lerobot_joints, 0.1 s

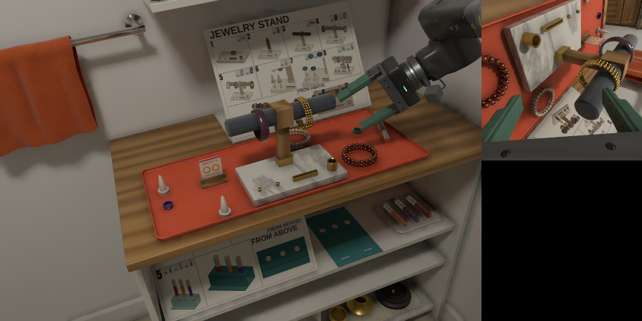R joints -11 25 83 59 75 -25, 491 236 138, -6 83 -55, -26 52 82, 93. Torso joints 253. Base. Camera -316 320 569, 81 18 -56, 15 -98 -11
{"j1.pos": -10.7, "j2.pos": 25.0, "j3.pos": 83.0, "j4.pos": 59.3, "j5.pos": 75.1, "j6.pos": -24.5, "grip.pos": 85, "t1.pos": 252.8, "forward.pos": 0.0, "left.pos": 0.0, "turn_left.pos": 0.0}

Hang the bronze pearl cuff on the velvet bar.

{"j1.pos": -13.6, "j2.pos": 21.5, "j3.pos": 83.4, "j4.pos": 50.0, "j5.pos": 71.6, "j6.pos": -20.8, "grip.pos": 85, "t1.pos": 252.8, "forward.pos": -0.1, "left.pos": 0.0, "turn_left.pos": 0.0}
